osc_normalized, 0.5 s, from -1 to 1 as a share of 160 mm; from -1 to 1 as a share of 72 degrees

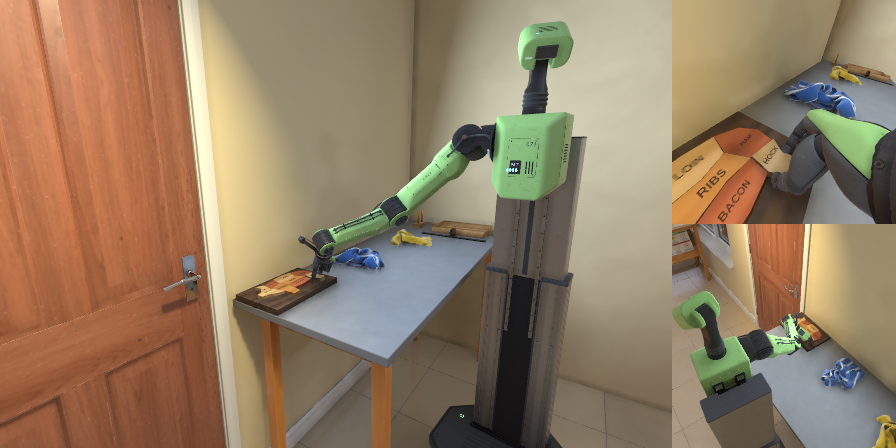R 341 -635 924, 11 -37 -92, -96 -29 1, 18, tips 15 25 124, 15 70 125, 6 45 63, -10 43 56. Base. Camera 1232 260 1420, -73 -65 -23, -66 75 -2

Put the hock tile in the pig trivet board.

[-0.002, -0.002, -0.028, 0.002, -0.003, 0.000, 0.94, 0.000, 0.000, 0.000, 0.000, 0.000, 0.000, 0.000, 0.000, 0.000, 0.000, 0.000, 0.000, 0.000, 0.000, 0.000]
